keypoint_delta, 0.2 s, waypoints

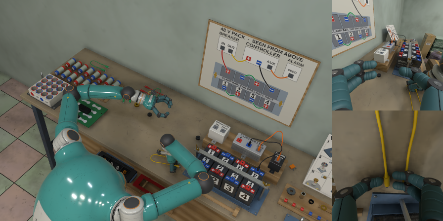R 138 1605 1102, 25 97 6, 25 -12 96, 18, tips 0 -18 130, 12 17 131, -12 17 131. L 94 1364 1283, 94 25 -22, -23 0 -97, 42, tips 0 30 129, 12 -29 131, -12 -29 130. Base. Camera 1603, 4 73 68, 100 -5 0

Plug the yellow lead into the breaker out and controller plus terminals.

R500500500501499504499500496t500502500i500497500m500497500 L500500500501500504499500496t500500500i500500500m500500500 B500500500
